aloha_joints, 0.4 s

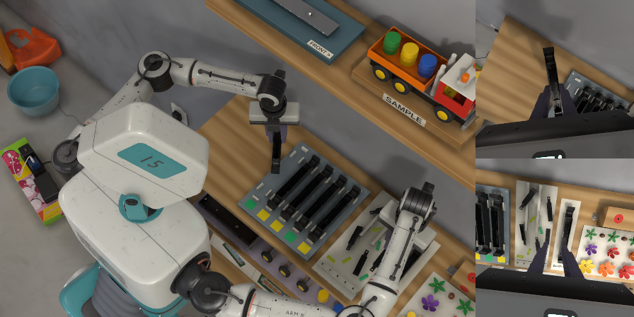R joints 104 65 -93 83 95 -101 17, 481 -437 107, 0 0 -100, 3 -100 0, 34. L joints 97 10 -89 74 90 -91 -76, 533 11 78, 12 0 -99, 63 -77 8, 24. Torso joints 247. Base. Camera -254 -656 1734, 35 37 -86, 70 -71 -2
[1.699, 0.167, -1.554, 1.296, 1.568, -1.592, -1.328, 0.18, 1.819, 1.131, -1.616, 1.452, 1.656, -1.759, 0.296, 0.27, 0.247, 0.000, 0.000, 0.000]

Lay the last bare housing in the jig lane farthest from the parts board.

[1.676, 0.051, -1.522, 1.241, 1.622, -1.641, -1.745, 0.12, 1.818, 1.131, -1.616, 1.453, 1.657, -1.758, 0.296, 0.27, 0.247, 0.000, 0.000, 0.000]
